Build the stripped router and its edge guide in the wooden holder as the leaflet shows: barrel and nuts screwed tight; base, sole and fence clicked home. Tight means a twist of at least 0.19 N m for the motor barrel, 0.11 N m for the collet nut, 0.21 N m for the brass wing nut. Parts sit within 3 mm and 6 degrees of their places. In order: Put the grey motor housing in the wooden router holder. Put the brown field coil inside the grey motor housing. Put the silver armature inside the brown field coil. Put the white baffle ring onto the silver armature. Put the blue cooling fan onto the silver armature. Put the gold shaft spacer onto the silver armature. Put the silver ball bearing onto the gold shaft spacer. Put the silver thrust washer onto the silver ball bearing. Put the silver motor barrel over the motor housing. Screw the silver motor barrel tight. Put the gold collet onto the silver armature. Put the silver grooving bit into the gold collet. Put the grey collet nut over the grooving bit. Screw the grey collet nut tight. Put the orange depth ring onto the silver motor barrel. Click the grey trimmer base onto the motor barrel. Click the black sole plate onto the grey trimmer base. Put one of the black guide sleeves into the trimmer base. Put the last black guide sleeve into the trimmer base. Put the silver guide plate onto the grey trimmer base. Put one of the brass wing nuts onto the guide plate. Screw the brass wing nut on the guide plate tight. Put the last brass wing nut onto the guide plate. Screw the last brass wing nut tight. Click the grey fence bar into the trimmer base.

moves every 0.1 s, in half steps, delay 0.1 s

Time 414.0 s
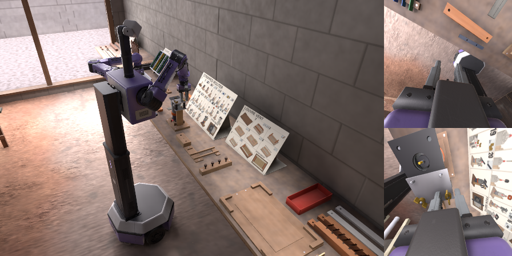C532 R482729710500600500591500542042e478627640 L385726787500600500572500430034e313672744

R500500500500432500500
R502500498500396500500
R502500498500372500500
R502500500500358500500e533518487
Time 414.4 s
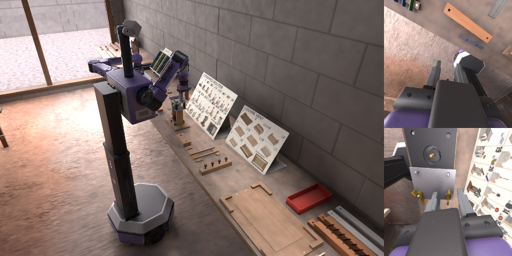C532 R482729710500600500575500566043e480628639 L385726787500600500572500430034e313671744

R500500500500354500500
R500500500500350500500
R500500500500350500500
R500500500500350500500e525520490
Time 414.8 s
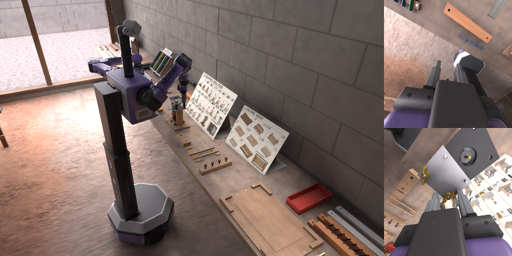C532 R482729710500600500496500600043e486631637 L385726787500600500572500430034e313671744

R500500500500350502500
R502500500500350502500
R500500500500350502500e519516493
R500500500500350500500
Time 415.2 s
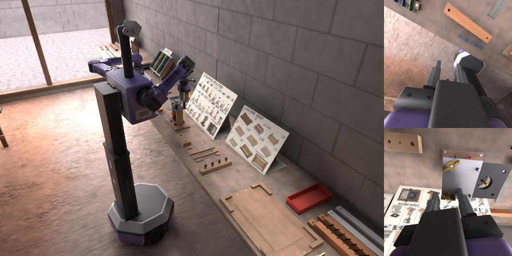C532 R482729710500600499424500565043e490635636 L385726787500600500572500430034e313672744

R500500500502350500500
R500500498500348500500
R500500498500348502500
R500500498500350502500e513514494
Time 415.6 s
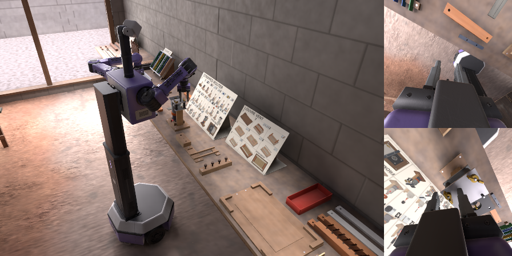C532 R482729710500600500400500499043e493637635 L385726787500600500572500430034e313672744

R500500500500350502500
R500500500500350500500
R500500500500350500500
R500500500500350500500
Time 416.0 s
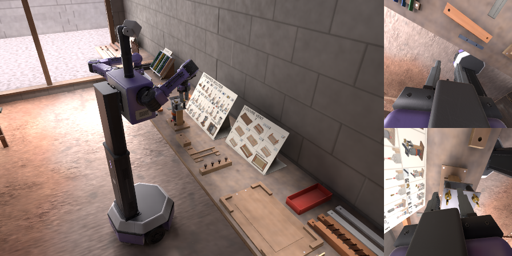C532 R482729710500600500433499426043e495640634 L385726787500600500572500430034e313672744

R500500500500352502500e508508497
R500500500500362502500
R500500500500378502500
R500500500500416500500
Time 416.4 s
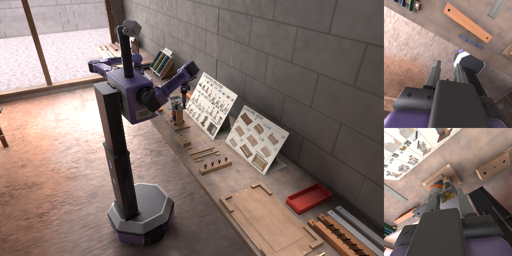C532 R482729710499600500515500401043e496641634 L385726787500600500572500430034e313672744

hold
R500500500500480500500
R500500498500494500500
hold
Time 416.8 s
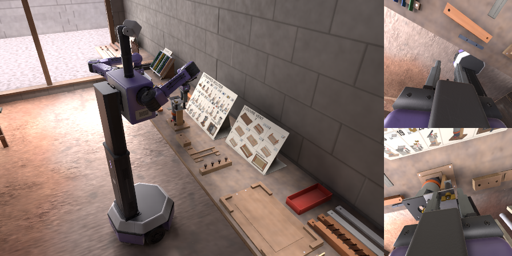C532 R482729710500600500542500409043e497642634 L385726787500600500572500430034e313671744

hold
R502498500500500500460
R500498500500500500460
R500500500500500500463
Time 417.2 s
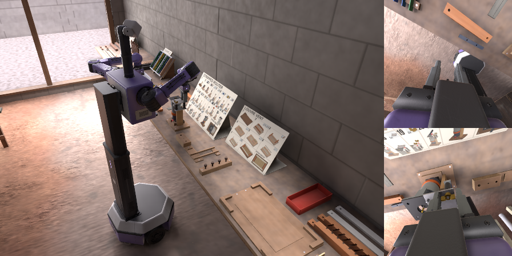C532 R482729710500600500543500410031e497642633 L385726787500600500572500430034e313671744

R500500500500506500500
R500500500500534500500
R500500500500568500500
R500500500500604500500
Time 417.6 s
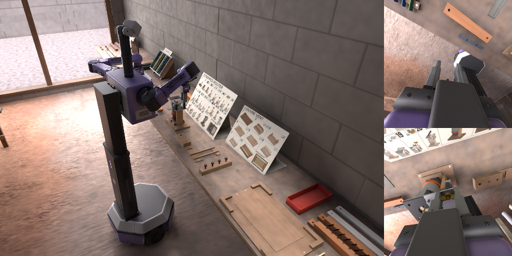C532 R482729710500600499539500408031e497642634 L385726787500600500572500430034e313671744

R500500500500628500500e492488501
R500500500500642500500
R500500500500648498500
R500500500500650498500
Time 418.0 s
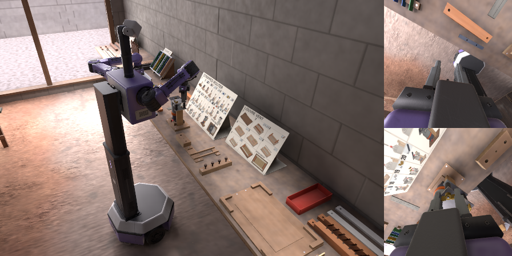C532 R482729710499600500478500403031e496641634 L385726787500600500572500430034e313671744

R502500500500650498500e486486504
R502500500500650498500
R502500500498650498500
R500500500498652498500
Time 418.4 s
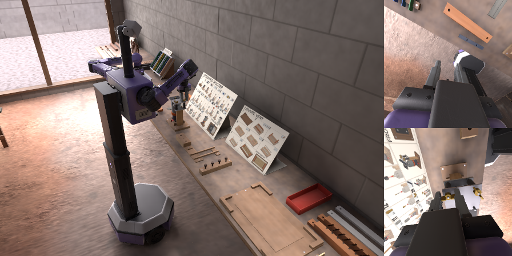C532 R482729710499600500409499459031e494639634 L385726787500600500572500430034e313672744

R500500500498652498500e481482509
R500500500500652498500
R500500500500650500500
R500500500500650500500e477478507
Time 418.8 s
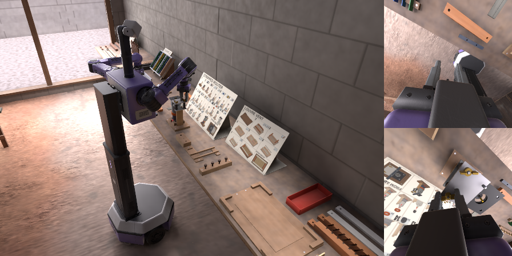C532 R482729710500600500408500539031e492637635 L385726787500600500572500430034e313672744

R500500500498650500500
R500500500498650500500
R500500500498652500500
R500500500498652500500
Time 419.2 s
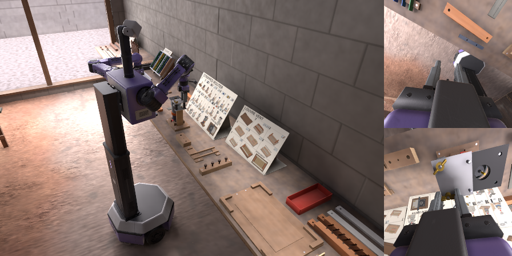C532 R482729710499600500465500594031e489634636 L385726787500600500572500430034e313672744

R500500500498652500500e467478513
R500500500498650500500
R500500500498648500500
R500500500498638500500
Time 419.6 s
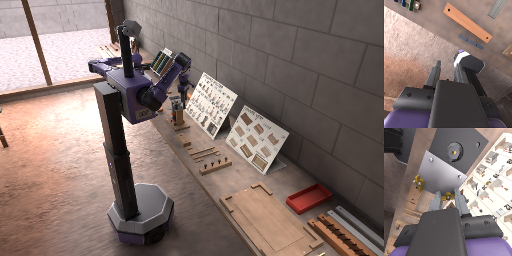C532 R482729710499600500545500589031e484630638 L385726787500600500572500430034e313672744

R500500500498622500500
R500500500498584500500
hold
hold
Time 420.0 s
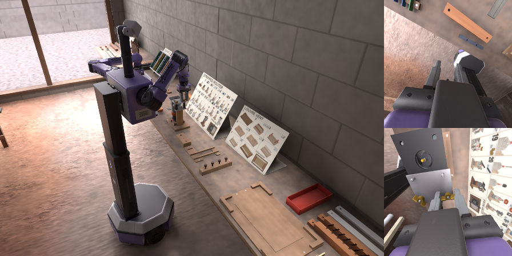C532 R482729710500600500588500547031e480628639 L385726787500600500572500430034e313672744

R500500500498506500500
hold
hold
R500500498498500500512
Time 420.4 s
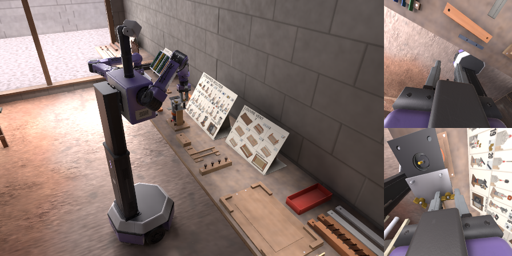C532 R482729710500600500590500543031e479628640 L385726787500600500572500430034e313672744

R500500498498494500500
R500500500500466500500
R500500500500432500500e513506494
R502500500500396500500
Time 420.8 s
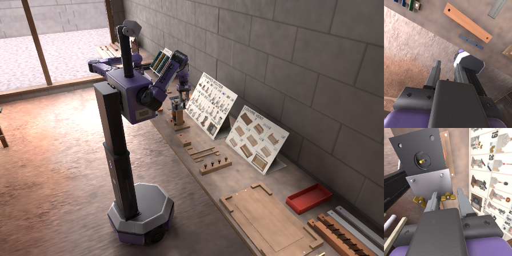C532 R482729710500600500586500550043e479628640 L385726787500600500572500430034e313672744

R502500498500372500500
R500500500500360502500
R500500500500354502500e531520490
R500500500500352500500
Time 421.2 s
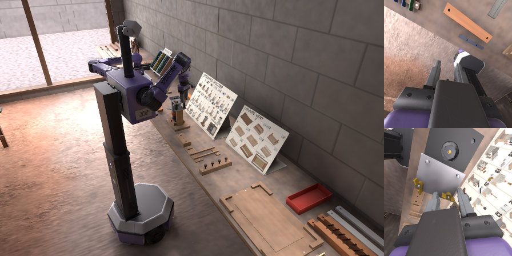C532 R482729710500600500536500593043e484630638 L385726787500600500572500430034e313672744

R500498500502350500500
R500500498500348500500
R500500500500348500500
R502500500500350500500e521518493
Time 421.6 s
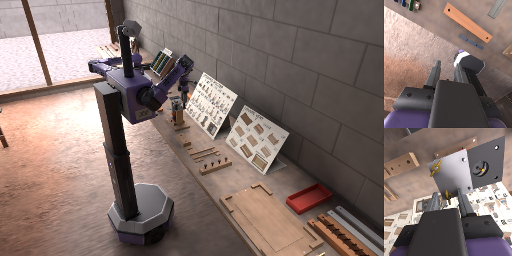C532 R482729710500600500456500590043e488633636 L385726787500600500572500430034e313672744

R502500500500350502500
R500500500500350502500
R500500500500350502500
R500500500500350500500e513514494
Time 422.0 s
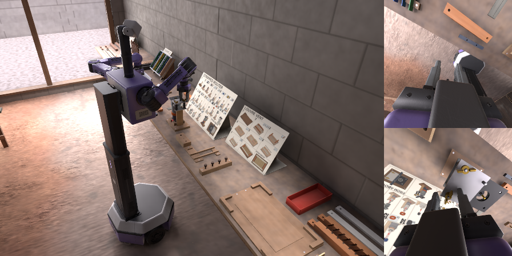C532 R482729710500600499404500529043e492637635 L385726787500600500572500430034e313671744

R500500500502350500500
R500500500502348500500
R500500498500348502500
R500500498500350500500e510510497
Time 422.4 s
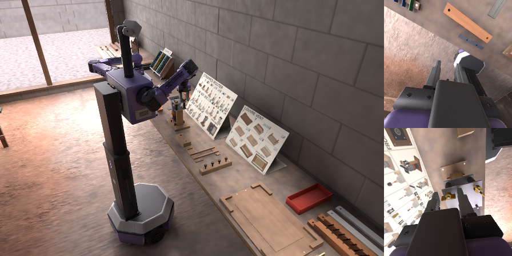C532 R482729710500600500413500450043e494639634 L385726787500600500572500430034e313672744

R502500500500350500500
R500500500500350500500
R500500500500352500500
R500500500500362502500
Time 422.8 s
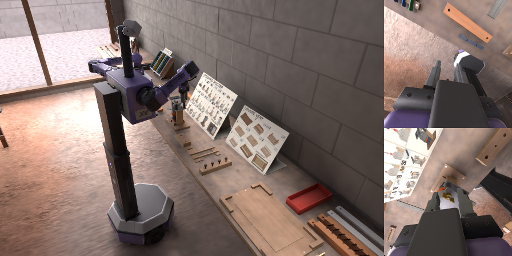C532 R482729710500600500468500405043e496641634 L385726787500600500572500430034e313671744

R500500500500378500500
R500500500500416500500
hold
hold
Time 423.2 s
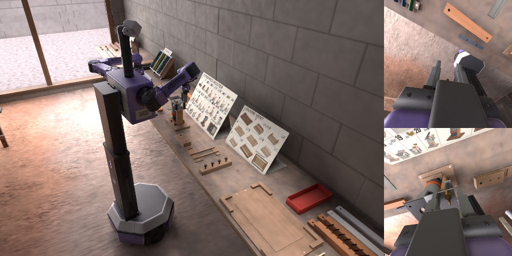C532 R482729710500600500538500408043e497643633 L385726787500600500572500430034e313671744

R500500500500494500500
hold
hold
hold
R500500498500500500460
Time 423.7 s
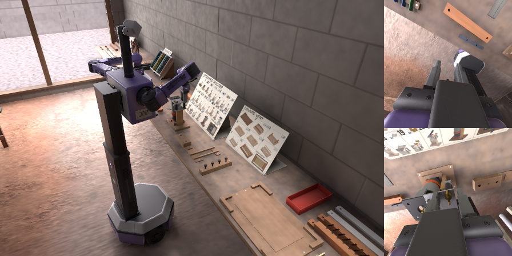C532 R482729710500600500543500409043e498643633 L385726787500600500572500430034e313671744

R500498498500500500460
R500498500500500500466
R500498500500506500500e494494503
R500498500500534500500e492492503
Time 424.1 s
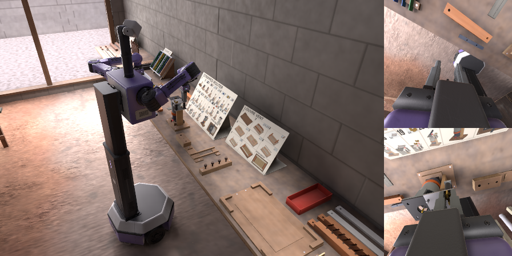C532 R482729710500600500543500409014e498643633 L385726787500600500572500430034e313671744

R500498500500568500500
R500498500500606500500
R500498500500630500500
R500498500500644500500
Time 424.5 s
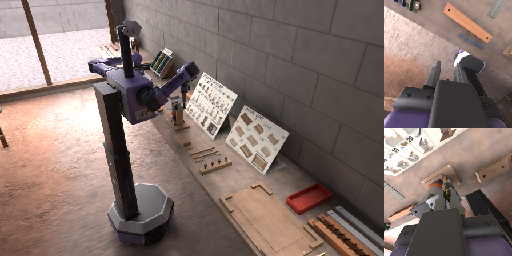C532 R482729710500600500506500400014e497642634 L385726787500600500572500430034e313672744

R500498500500648500500e488486504
R500498500500650500500
R500498500500652500500
R500498500500652500500
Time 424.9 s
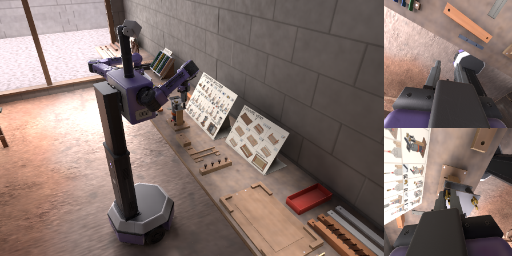C532 R482729710500600500432500426014e495640634 L385726787500600500572500430034e313672744

R500500500500652500500e487484506
R500500500498652500500
R500500500498654500500
R500498500498654500500
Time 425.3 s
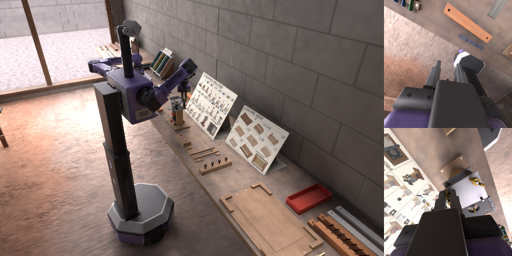C532 R482729710500600500401500490014e494638635 L385726787500600500572500430034e313672744

R500500500500654500500e481482507
R500500500500652500500
R500500500500652498500
R500500500498652500500
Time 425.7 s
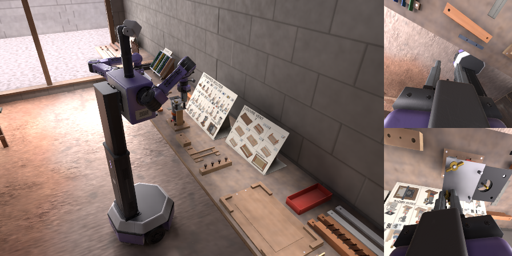C532 R482729710499600500433499574014e491636636 L385726787500600500572500430034e313672744

R500500500498650500500e473478510
R500500500498640500500
R500498500498622498500
R500498500498584500500
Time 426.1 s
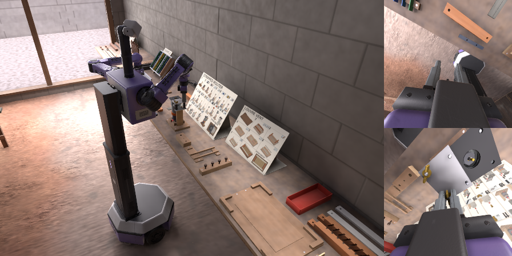C532 R482729710499600500497500600014e487633637 L385726787500600500572500430034e313671744

R502498500500548500500
R502498500500520500500
hold
hold
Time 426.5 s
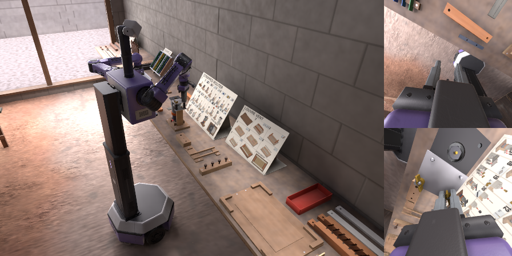C532 R482729710500600500534500594014e485631638 L385726787500600500572500430034e313671744

hold
R500498500500500500529
R500498500500494500500
R500500498500466500500
R500502498500432500500
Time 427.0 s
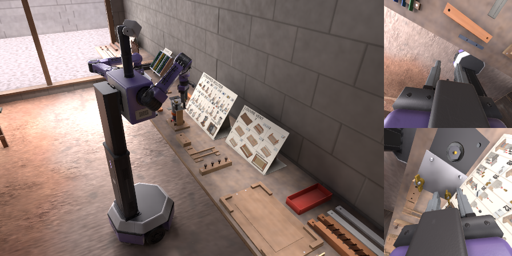C532 R482729710500600500534500594043e485631638 L385726787500600500572500430034e313671744

R500502498500394500500
R500500500500370500500e519516493
R500500500500356500500
R500500500500348500500
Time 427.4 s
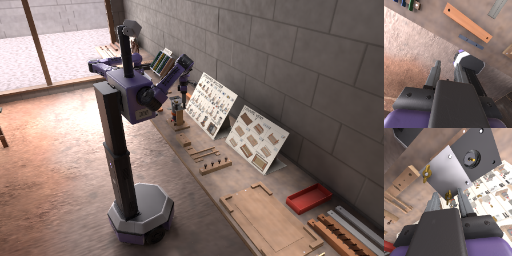C532 R482729710500600500487500599043e488633637 L385726787500600500572500430034e313671744

R500500500500346500500
R500500500500344500500
R500500500500346500500e517516494
R500500500500346500500
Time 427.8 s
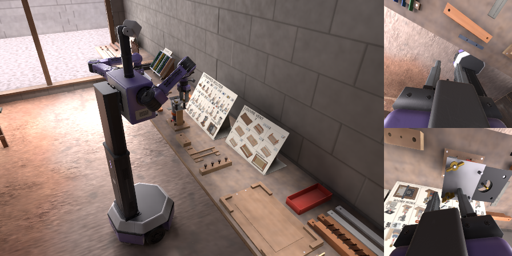C532 R482729710500600500418500558043e492636635 L385726787500600500572500430034e313672744

R500500498500346502500
R500500498500344502500e513514494
R500500500500344502500
R500500500500346500500
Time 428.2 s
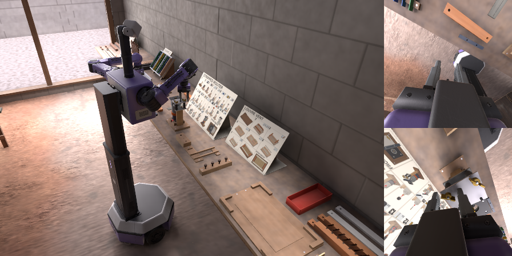C532 R482729710500600500401500488043e494639635 L385726787500600500572500430034e313672744

R502500500500358500500
R502500500500378500500
R500500498500416500500
hold
